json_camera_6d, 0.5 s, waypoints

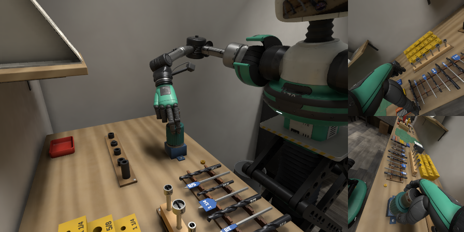R 3 30 674, 15 91 38, 5 37 -93, 66, tips 16 6 125, 24 87 126, 7 87 126, -10 40 66, -21 39 58. L 261 64 213, 2 93 37, 90 -18 41, 96, tips 15 12 123, 21 -106 124, 4 -106 125, -13 -107 122, -28 -104 102. Base. Camera 1247, -2 -93 -37
{"right": {"position": [0.003, 0.030, 0.674], "rotation": [0.987, -0.159, -0.012, 0.048, 0.372, -0.927], "gripper": 0.066, "thumb": [0.016, 0.006, 0.125], "index": [0.024, 0.087, 0.126], "middle": [0.007, 0.087, 0.126], "ring": [-0.010, 0.040, 0.066], "little": [-0.021, 0.039, 0.058]}, "left": {"position": [0.261, 0.064, 0.213], "rotation": [-0.445, -0.319, 0.837, 0.895, -0.185, 0.406], "gripper": 0.096, "thumb": [0.015, 0.012, 0.123], "index": [0.021, -0.106, 0.124], "middle": [0.004, -0.106, 0.125], "ring": [-0.013, -0.107, 0.122], "little": [-0.028, -0.104, 0.102]}, "base": [0.000, 0.000, 0.000]}

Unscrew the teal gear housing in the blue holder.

{"right": {"position": [0.005, 0.030, 0.673], "rotation": [0.624, 0.156, -0.766, -0.775, 0.254, -0.579], "gripper": 0.066, "thumb": [0.016, 0.006, 0.125], "index": [0.024, 0.087, 0.126], "middle": [0.007, 0.087, 0.126], "ring": [-0.010, 0.040, 0.066], "little": [-0.022, 0.039, 0.059]}, "left": {"position": [0.261, 0.065, 0.213], "rotation": [-0.445, -0.318, 0.837, 0.895, -0.184, 0.406], "gripper": 0.096, "thumb": [0.015, 0.012, 0.123], "index": [0.021, -0.106, 0.124], "middle": [0.004, -0.106, 0.125], "ring": [-0.013, -0.107, 0.122], "little": [-0.028, -0.104, 0.102]}, "base": [0.000, 0.000, 0.000]}
